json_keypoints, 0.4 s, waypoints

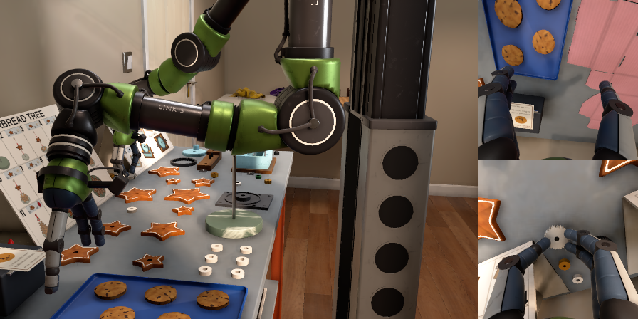R 541 -512 885, 0 0 -100, 47 88 0, 21, tips 0 -20 146, 12 17 147, -12 17 147. L 409 310 983, 0 0 -100, 5 100 0, 126, tips 0 75 145, 12 -74 147, -12 -74 147. Base. Camera 151 960 1302, 2 -97 -25, -100 -2 1
{"right": {"points": [541.0, -511.7, 1005.0, 531.5, -529.5, 885.0, 550.5, -493.7, 885.0], "thumb": [0.0, -20.5, 145.6], "index": [11.5, 17.3, 146.7], "middle": [-11.5, 17.1, 147.0]}, "left": {"points": [409.5, 310.2, 1102.6, 413.1, 383.1, 982.5, 405.2, 237.2, 982.6], "thumb": [0.0, 75.2, 145.4], "index": [11.5, -74.1, 146.5], "middle": [-11.5, -74.0, 146.5]}, "base": [0.0, 0.0, 0.000]}

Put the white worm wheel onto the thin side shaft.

{"right": {"points": [537.2, -512.3, 1045.7, 530.9, -523.4, 925.7, 543.1, -500.9, 925.8], "thumb": [0.0, -13.7, 143.6], "index": [11.5, 12.4, 145.1], "middle": [-11.5, 12.0, 145.2]}, "left": {"points": [409.2, 310.3, 1102.6, 412.8, 383.2, 982.6, 404.9, 237.3, 982.7], "middle": [-11.5, -74.1, 146.5]}, "base": [0.0, -0.1, 0.000]}
